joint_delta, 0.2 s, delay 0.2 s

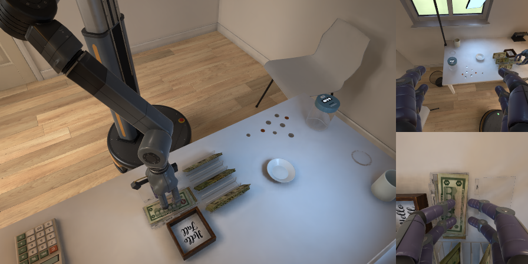R joints 16 84 -62 87 81 -42 -129, 411 -673 28, 3 -4 -100, -71 71 -5, 25, tips 22 -22 176, 22 22 176, -22 22 176, -22 -22 176. L joints 32 32 -22 126 58 -85 89, 660 71 520, 48 -58 -66, -78 -63 -1, 151, tips 22 88 176, 22 -88 176, -22 -88 176, -22 88 176. Torso joints 797. Camera 618 -1035 836, -16 64 -75, 97 25 1

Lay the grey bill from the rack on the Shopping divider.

R498503499505496501506501t500500500i500500500m500500500r500500500 L500500500500500500500500
